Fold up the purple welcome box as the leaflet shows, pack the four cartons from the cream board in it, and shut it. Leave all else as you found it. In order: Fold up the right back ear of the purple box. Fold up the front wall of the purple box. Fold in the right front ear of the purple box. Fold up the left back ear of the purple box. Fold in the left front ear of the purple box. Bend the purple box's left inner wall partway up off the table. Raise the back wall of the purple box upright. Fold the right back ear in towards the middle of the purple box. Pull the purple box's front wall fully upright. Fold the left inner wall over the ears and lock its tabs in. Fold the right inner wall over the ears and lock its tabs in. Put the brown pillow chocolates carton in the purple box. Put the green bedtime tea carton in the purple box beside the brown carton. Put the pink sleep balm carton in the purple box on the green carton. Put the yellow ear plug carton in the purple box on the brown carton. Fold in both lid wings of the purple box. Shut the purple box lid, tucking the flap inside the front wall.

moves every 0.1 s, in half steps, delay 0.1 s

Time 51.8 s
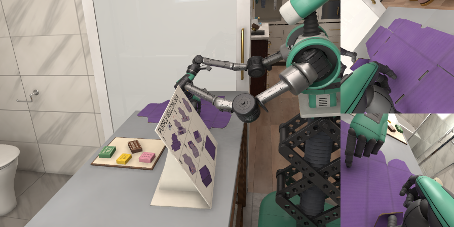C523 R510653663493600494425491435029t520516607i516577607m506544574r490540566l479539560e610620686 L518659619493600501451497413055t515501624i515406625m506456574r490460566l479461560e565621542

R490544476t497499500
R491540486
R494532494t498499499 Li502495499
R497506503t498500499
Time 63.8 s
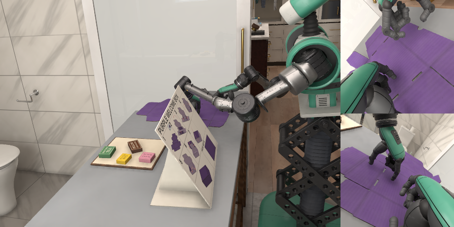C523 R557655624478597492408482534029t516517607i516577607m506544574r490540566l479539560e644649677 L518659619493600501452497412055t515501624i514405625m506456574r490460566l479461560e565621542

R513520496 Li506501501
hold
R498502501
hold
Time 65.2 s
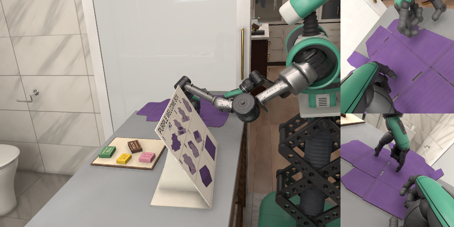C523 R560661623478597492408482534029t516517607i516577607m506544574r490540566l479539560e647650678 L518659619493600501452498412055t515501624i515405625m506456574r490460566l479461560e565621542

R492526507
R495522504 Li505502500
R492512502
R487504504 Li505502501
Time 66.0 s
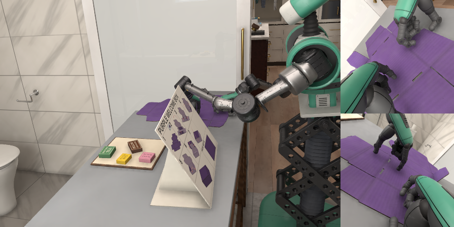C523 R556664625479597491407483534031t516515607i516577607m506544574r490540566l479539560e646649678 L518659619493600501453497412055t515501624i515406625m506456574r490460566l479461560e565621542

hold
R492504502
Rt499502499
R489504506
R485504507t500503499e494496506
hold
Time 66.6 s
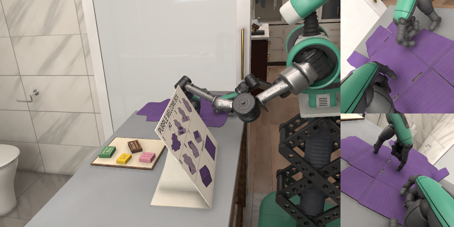C523 R555664625479597491407483533031t516514607i516577607m506544574r490540566l479539560e646649678 L518659619492600501453497412055t515501624i515406625m506456574r490460566l479461560e565621542

hold
R487498506t500505499 Li507502501
R487490506
R485482507t499506498
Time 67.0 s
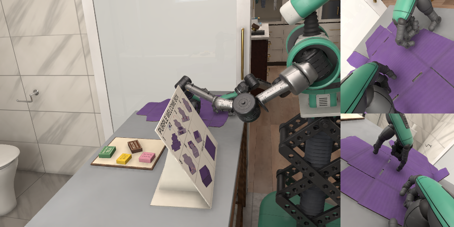C523 R555663625479597491407483533032t516513608i516577607m506544574r490540566l479539560e645649678 L518659619492600501453497412055t515501624i515406625m506456574r490460566l479461560e565621542

R485478507 Li506502502
R482472508t500507496
R478468509t499508496
R472464511
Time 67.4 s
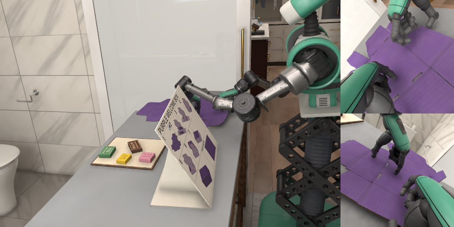C523 R554658625479597491407483533032t516514609i516577607m506544574r490540566l479539560e643648678 L518658619492600501453497412055t515501624i515406626m506456574r490460566l479461560e565621542

R466464513t499509495
R466470513t500503498
R470474512t501497501 Li506503500
R470478512t501495502
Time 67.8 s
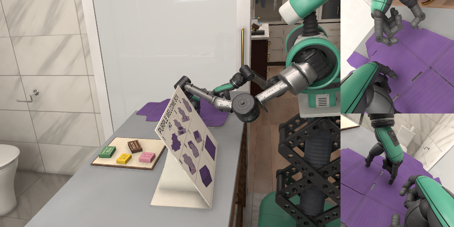C523 R547651628478597492408482534026t516520606i516577607m506544574r490540566l479539560e636647677 L518659619493600501452498412055t515501624i516404626m506456574r490460566l479461560e565621542

R476484510 Li505504500
R498500501t500498501
R524514490e517504507
R547522483e532510508 Li504504501
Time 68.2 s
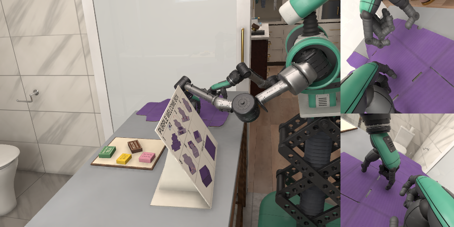C523 R547651628478597492408482534029t516517607i516577607m506544574r490540566l479539560e636646677 L518659620493600501452498412055t515501624i516405625m506456574r490460566l479461560e565621542

R555526482e540512506 Li504505502
R553538481e544512505
R541542484
R522530491
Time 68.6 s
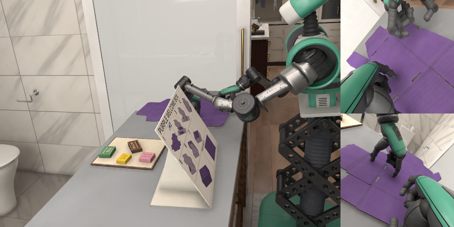C523 R558657624478597492408482534029t516517607i516577607m506544574r490540566l479539560e645649678 L518659620493600501452498412055t515501624i515405625m506456574r490460566l479461560e565621542

R508512498
hold
Li504505501
R496504501
R495514504
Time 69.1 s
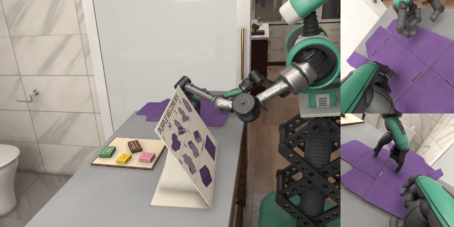C523 R560659624478597492408482534029t516517607i516577607m506544574r490540566l479539560e646649678 L518659620493600501452498412055t515501624i515405625m506456574r490460566l479461560e565621542

R493526504
R493528504 Li504506502
R494522502
R492512502
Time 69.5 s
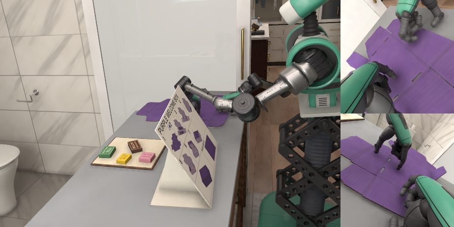C523 R559664624478597491408482534029t516517607i516577607m506544574r490540566l479539560e648649679 L518659620493600501452498412055t515501624i515406626m506456574r490460566l479461560e565621542

R487506504
R478504509
R474504511
R479504507
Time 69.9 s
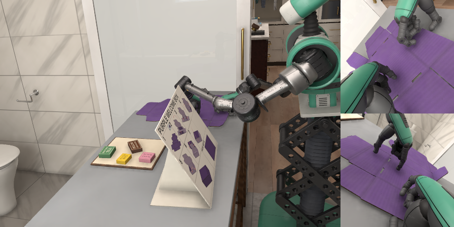C523 R556664625479597491407483534029t516517607i516577607m506544574r490540566l479539560e646649679 L518659620493600501452498412055t515501624i515406626m506456574r490460566l479461560e565621542

hold
Li504505501
hold
R495502504t500501499
R503492503500498500500
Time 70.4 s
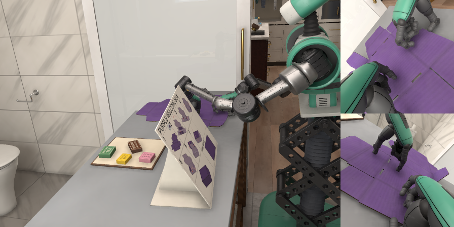C523 R555664625479597491407483533030t516516607i516577607m506544574r490540566l479539560e646649678 L518659620493600501452497412055t515501624i514406626m506456574r490460566l479461560e565621542

R513478506500496500500
R514460525503486501500e506482538 Li505505500
R512448544504476501500e510468562
R510442556505472503500e512460570 Li505506501
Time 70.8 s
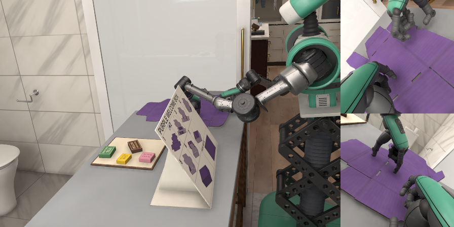C523 R558655632479597491404481522029t516517607i516577607m506544574r490540566l479539560e647645686 L518659620493600501452498412055t515501624i515405624m506456574r490460566l479461560e565621542

R508446552504472501500
R504466532503482501500
R499486511
hold
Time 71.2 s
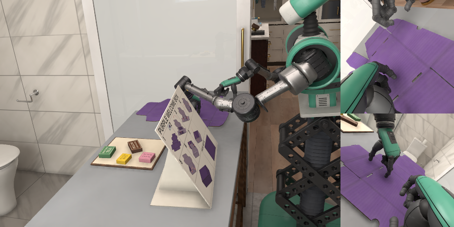C523 R560649637479597490403480511029t516517607i516577607m506544574r490540566l479539560e650640695 L518659620493600501452497412055t515501624i515406625m506456574r490460566l479461560e565621542

hold
Ri500500501 Li505506502
Rt501498504i500503506m499500505
Rt503491512i501512515m499501521
Rt499482516i503522516m498522542
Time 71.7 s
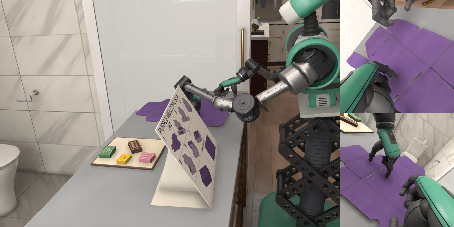C523 R560649637479597490403480511031t516516609i516580611m506543577r490540566l479539560e650640695 L518659620493600501452498412055t515501624i515406625m506456574r490460566l479461560e565621542

Rt498476512i505523509m500555544
Rt498481505i506514502m501554529 Li504506502
Rt501490501i505505500m502541509
Rt500496500i503501500m501518500
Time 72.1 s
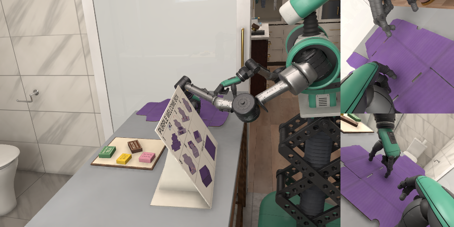C523 R560649637479597490403480511094t516491624i521605624m506594626r490540566l479539560e650640694 L518659620493600501452498412055t515501624i515406626m506456574r490460566l479461560e565621542

Rt499498499i502501500
hold
Rt499499500
hold
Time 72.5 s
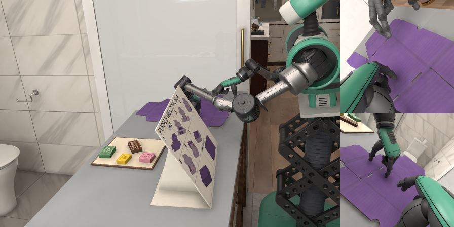C523 R560649637479597490403480511096t515488623i524606624m506606625r490540566l479539560e650640694 L518659620493600501452498412055t515501624i515406626m506456574r490460566l479461560e565621542

hold
Li505506500
R497500503502498499500t500507501i500494501m500497500
R487494519504486499500t500512501i500488501m500492500
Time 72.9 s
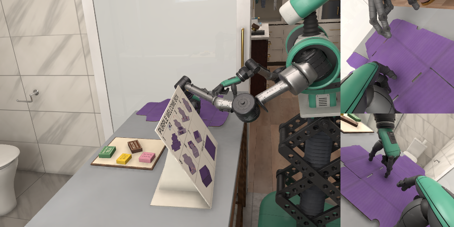C523 R560649637479597490403480511096t515489623i524605624m506605625r490540566l479539560e650640695 L518659620493600501452498412055t515501624i515406625m506456574r490460566l479461560e565621542

R477486539504472501500t500515501i500485501m500487500 Li504506501
R470480550505466503500t500513500i500487500m500488500
R471478552507464502500t500513500i500488500m500488500 Li504507502
R470478550507462502500t500514500i500488500m500488500
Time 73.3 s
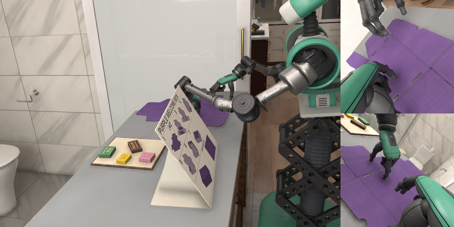C523 R555645646481598490403479488067t515507624i524587625m506591625r490540566l479539560e651632703 L518659620493600501452497412055t515501624i515406625m506456574r490460566l479461560e565621542

R470480550507462502500t500515500i500488500m500488500
R468480550507464502500t500512500i500488500m500488500
R470480550505464503500t500510500i500489500m500488500
R469480548505464503500t500502500i500495500m500489500 Li504506502
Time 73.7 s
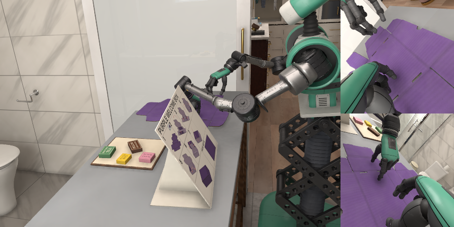C523 R549640657482598490410479461037t515522624i524572625m506575625r490540566l479539560e650623710 L518659620493600501452498412055t515501624i515406625m506456574r490460566l479461560e565621542

R467482548507464502500t500502500i500496500m500495500
R464486545507462502500t500500499m500499500
R459490543507462502500t501510498i499494499m500497499r500500498l500501499
R454494540507464502500t500499500i500499500m500499500r500501500l500501500
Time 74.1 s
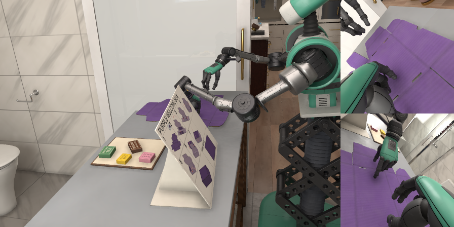C523 R543637665483598489422480441030t515524624i524568625m506570625r490540566l479539560e643620710 L518659620493600501452498412055t515501624i515406626m506456574r490460566l479461560e565621542

R449498538507464502500t501508499i499496499m500495499r500500499l500500499
R443506533507464502500t499497501i500503500m500500501r500500501l501500501
R438512529507464502500
R437514525507466502500
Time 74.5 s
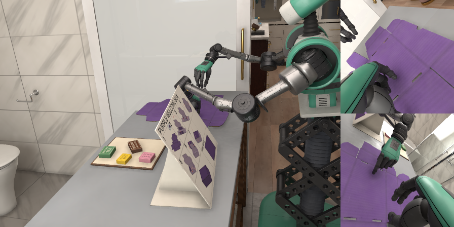C523 R532637673484598489441482422024t515528624i523566625m506567625r490540566l479539559e628617705 L518659620493600501452498412055t515501624i515406626m506456574r490460566l479461560e565621542

R436516523507470502500m500501500
R438518522507470502500
R440516522507470502500 Li504506501
R461512515504480501500
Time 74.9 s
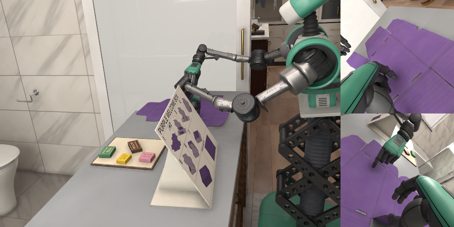C523 R520640678485598490461485409028t515525624i524569625m506568625r490540566l479539560e611609695 L518659620493600501452498412055t515501624i515406626m506456574r490460566l479461560e565621542

R484506507
hold
hold
hold
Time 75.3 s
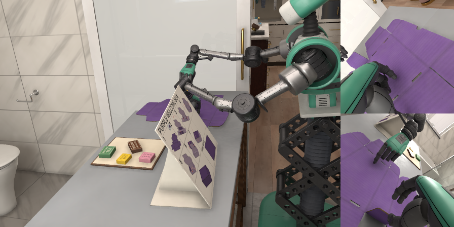C523 R516640679486598490466486407028t515525624i524569625m506569625r490540566l479539560e608607693 L518659620493600501452498412055t515501624i515406625m506456574r490460566l479461560e565621542

hold
hold
R496504501
hold
hold
